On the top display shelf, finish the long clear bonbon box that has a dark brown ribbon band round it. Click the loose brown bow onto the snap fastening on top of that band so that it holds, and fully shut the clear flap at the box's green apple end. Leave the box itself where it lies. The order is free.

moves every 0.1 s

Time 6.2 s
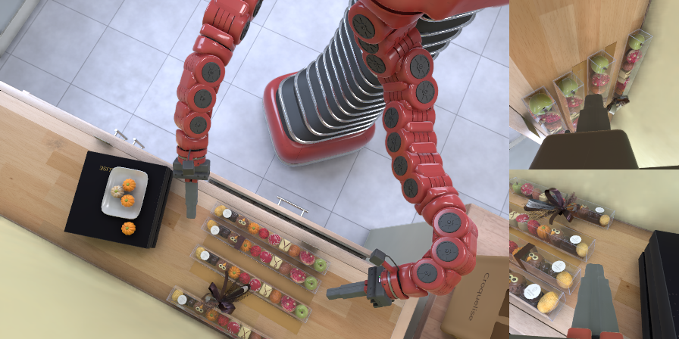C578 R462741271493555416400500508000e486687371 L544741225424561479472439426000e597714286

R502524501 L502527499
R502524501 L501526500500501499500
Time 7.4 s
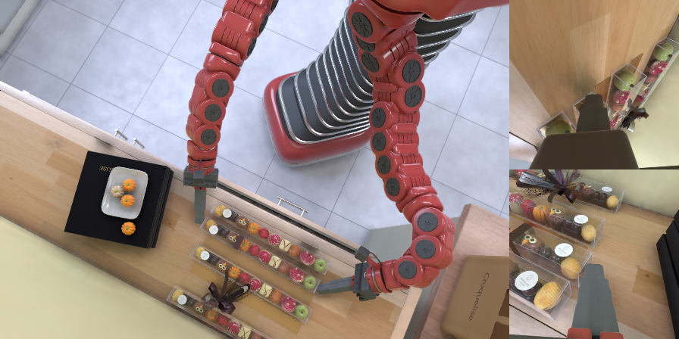C578 R465755269491555417401500510000e490699369 L541757226425562478471440426000e591726289

R514499496 L487500508
R515499496 L487499508
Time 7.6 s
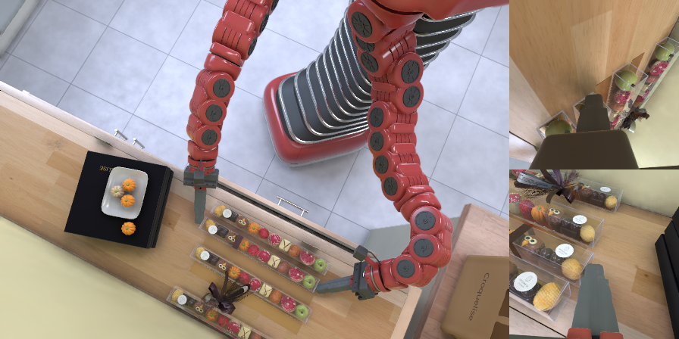C578 R465755269490555417401499511000e490698368 L541757227425563478471440425000e590726289

R517499495 L486499508
R518499495
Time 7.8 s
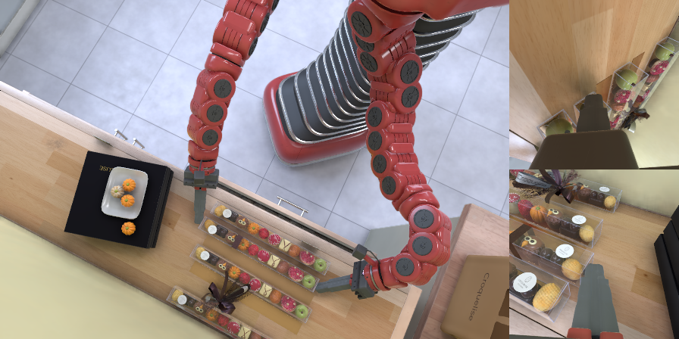C578 R465755269489555417401499512000e491698368 L541757227426563477472440426000e589727290

hold
hold
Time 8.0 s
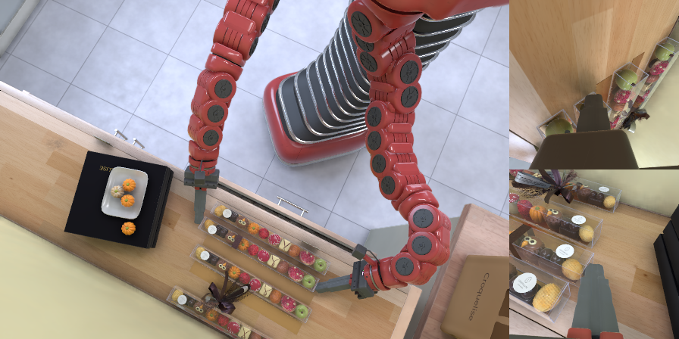C578 R465755269489555417401499512000e491698368 L541757227426563477472440426000e589727290

R520499494 L485499507
R522499493 L483499509
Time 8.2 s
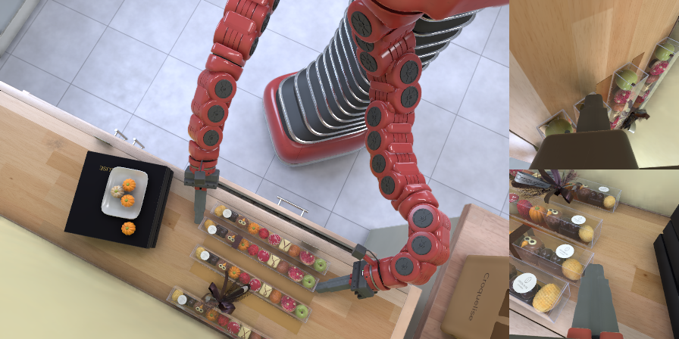C578 R464755268489555417401498513000e491698368 L541757227426563477472440426000e589727290

R524499492 L482499509
R525500492 L480499510
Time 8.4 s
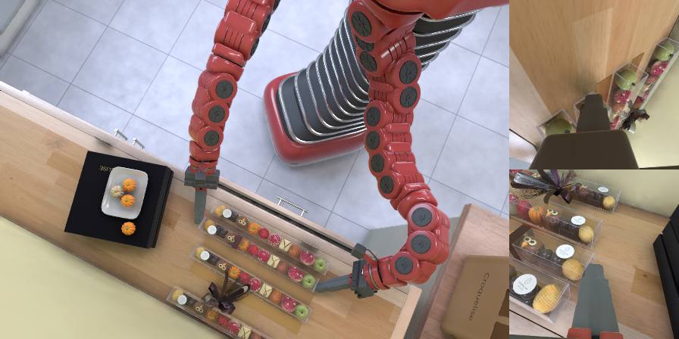C578 R465755268488555417401498513000e491697368 L541757227426563476472439426000e588727290

R525500492
hold
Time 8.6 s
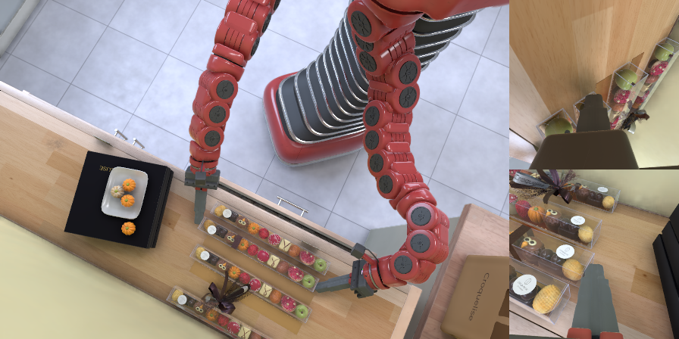C578 R464755268487555417401498514000e492697367 L541756227427564476472439425000e588728290

hold
R528500491 L478500511
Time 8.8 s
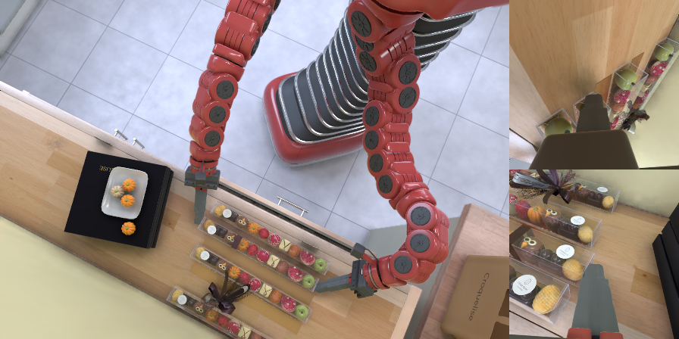C578 R464755268487555417401498514000e492697367 L541756227427564476472439425000e587728290

R530500490 L476500512
R531500489 L475500513
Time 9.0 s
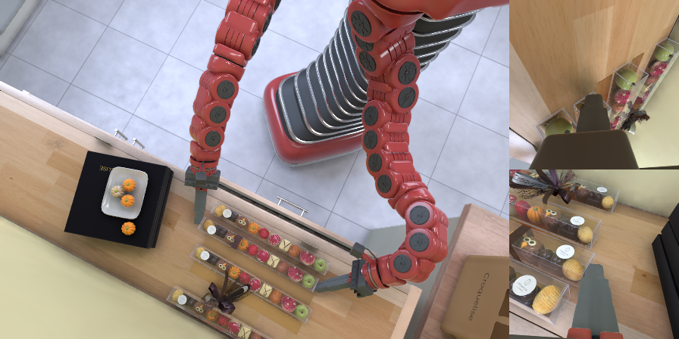C578 R464755268487555417401498514000e492697367 L540757227427564475472439425000e587728291

R533500488 L474500513
hold
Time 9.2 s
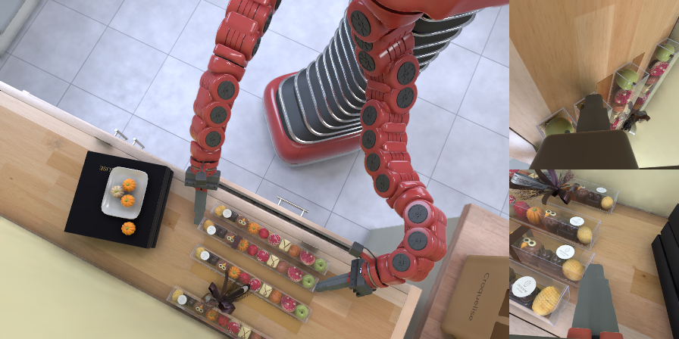C578 R464755268486555418401497515000e492697367 L540757227428564475472439425000e586729291

L474499512
hold
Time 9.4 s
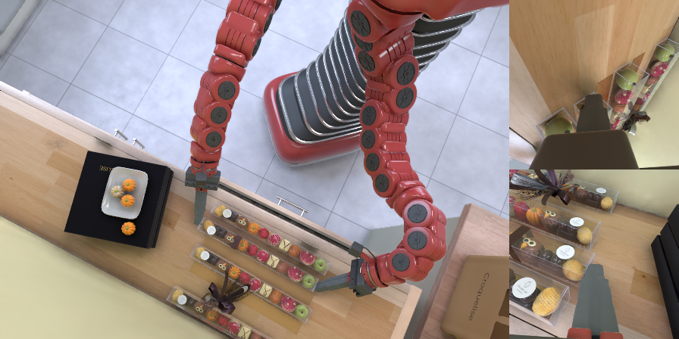C578 R464755268486555418401497515000e492696367 L540757227428564474473439425000e586729291

hold
R527502493 L482498508
R520501497 L490497504
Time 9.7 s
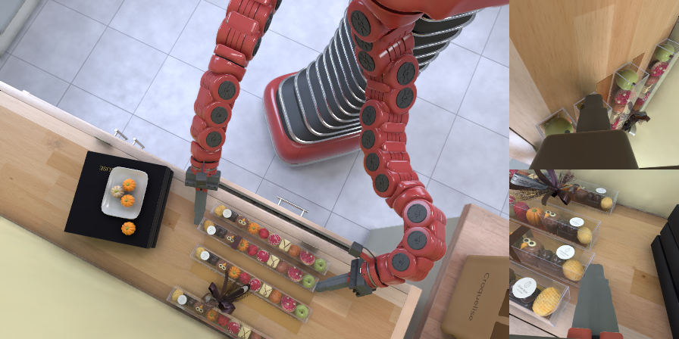C578 R464755268486555418401497515000e492696367 L540757227428564475472439425000e586728291

R512501501 L499497500
R504499504 L506495496
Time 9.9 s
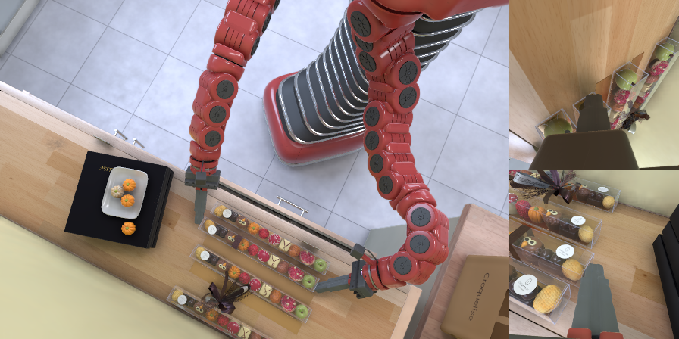C578 R465755268488555417401498513000e492697367 L541756227426564477471440426000e588727290

R496497508 L511490494
R488493511499496499500 L515482492500502501500e524473490
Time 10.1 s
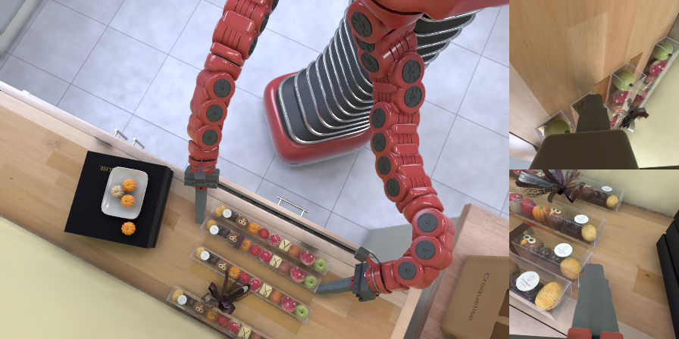C578 R465755269491555417400499510000e490698369 L542756226425562479471440426000e592724288

R485483514499496499500 L512467495498502499500e518468491
R489472514500494500500 L504452497496503496500e507462493
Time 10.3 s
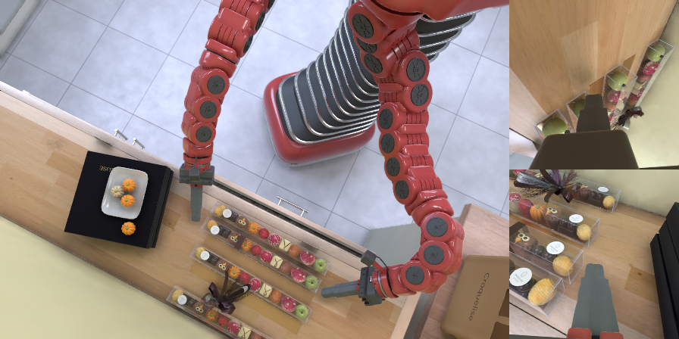C578 R462754271493555417400500508000e487698371 L544752224425563479470440426000e596719287

R494460517501490500500 L488449498493505492500e490462490
R495454521501487500500 L475454495489506488500e477460490
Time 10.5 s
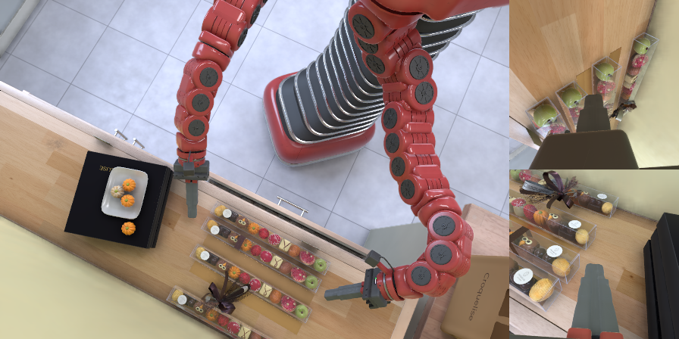C578 R461748273496555417400499504000e484693373 L544743224427565479466438429000e595713285

R496461526502484499500 L465469492487508485500e468462492
R496470529502482499500 L460480491485509484500e465464497
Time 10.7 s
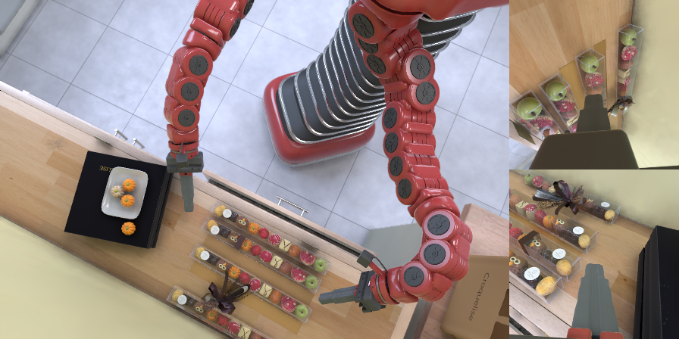C578 R460741276503556417400499496000e480688376 L538737222431569477458437435000e590707284

R497482527502484499500 L461489492485509483500
R497488523501487500500 L462494494485509483500e459479500
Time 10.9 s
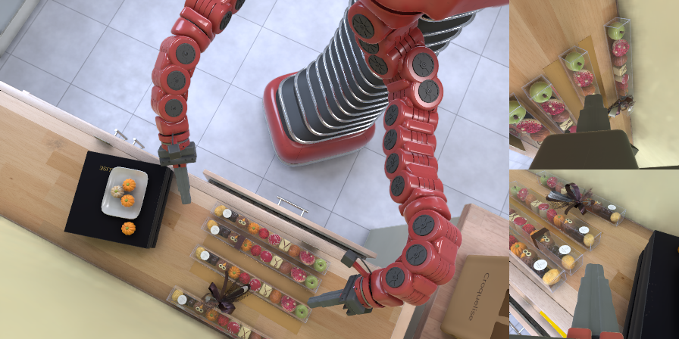C578 R459737281511557418401500486000e476687379 L531735221437573475448436443000e585701283

R500495515501492500500 L465494495484509483500e455488501
R500496509 L466495496484509483500e454492504
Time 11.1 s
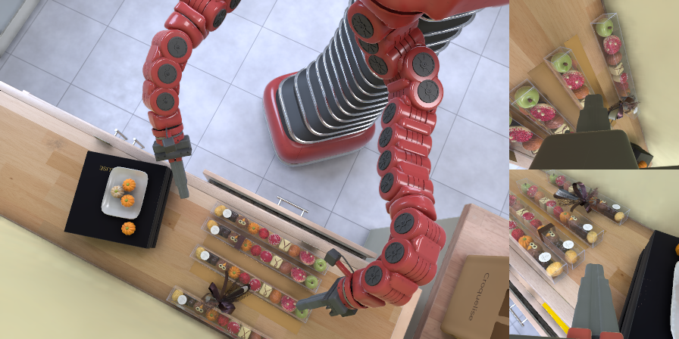C578 R458736284516557420402500481000e473688381 L525735219443577472439438451000e577698283

L467495497484509483500e451496505
L469496498484509483510e449500507
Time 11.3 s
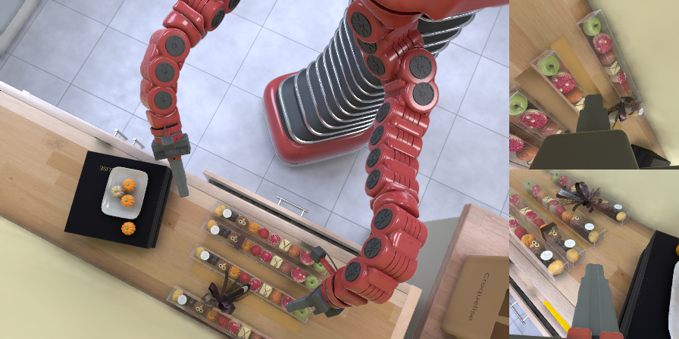C578 R458736284517558420402500479000e473688381 L519734219449580468431440460000e570698284

L470496500485509483506e445504508
L471498502485509483506e443508512
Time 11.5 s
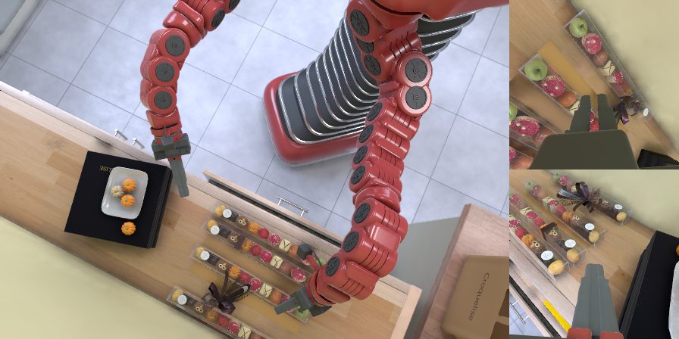C578 R458736284517558420402500479000e473688381 L514734218455582464423444469006e561698285

L472498503485509483500e442510515
L472499505485509483508e440512518
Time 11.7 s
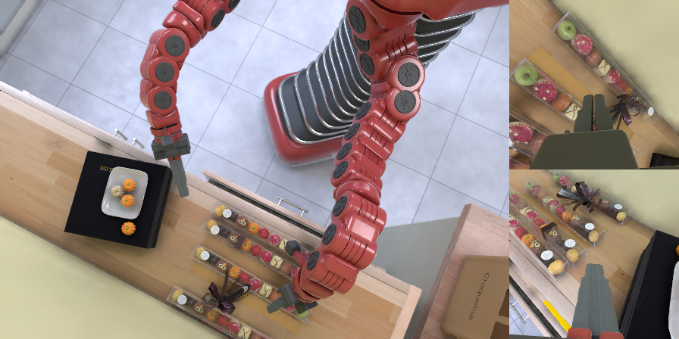C578 R458736284517558420402500479000e473688381 L509734218461582459416449478004e552699288

L473500506485509483500e442513522
L474500508485509482503e443512523
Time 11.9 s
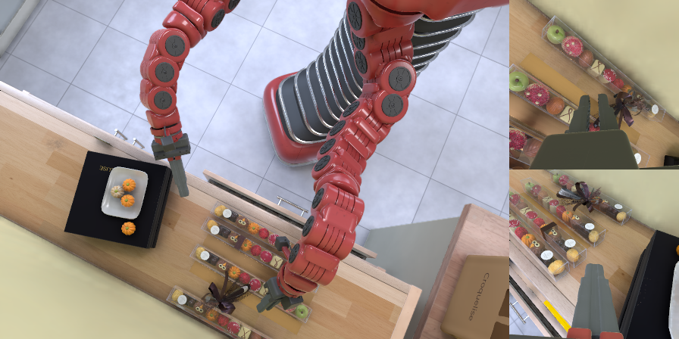C578 R458736284517558420402500479000e473688381 L504733219466582454411456487010e542701291

L475502510485509482500e448512527
L476501511485509482504e449514529
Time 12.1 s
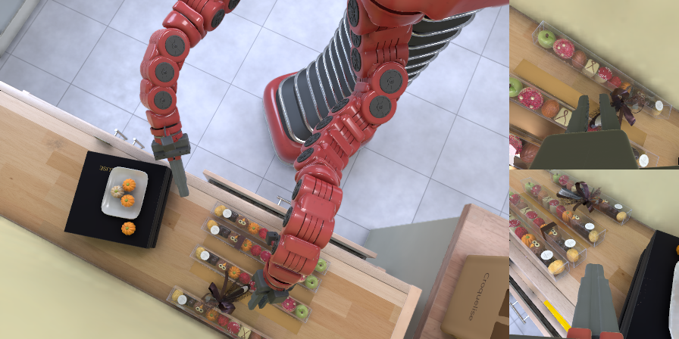C578 R458736284517558420402500479000e473688381 L500734220472581449407465495013e533704295

R502498502 L477502512485509482500e452515530
L478502514485509481500
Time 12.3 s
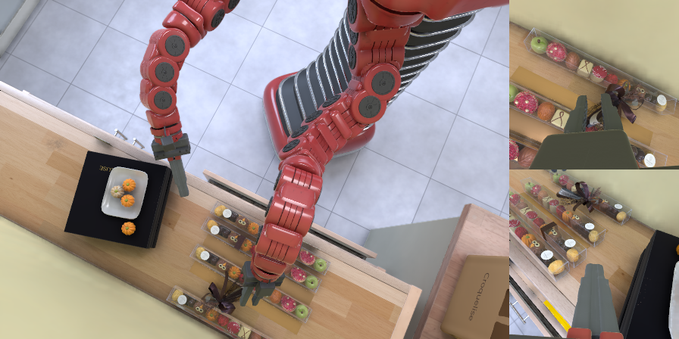C578 R458736284517558420402500479000e473688381 L496734222477579444403474503017e525706300

L479504515485508481500
L481506517486508481500e460521536
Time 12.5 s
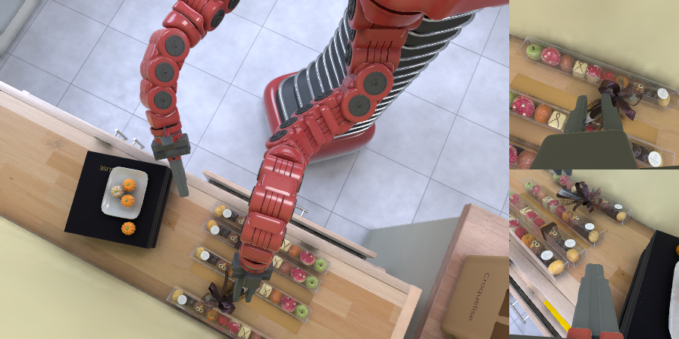C578 R458736284517558420402500479000e473688381 L492735224483577438402485510017e518708306

L482507519486508481500
L483509520486508481503
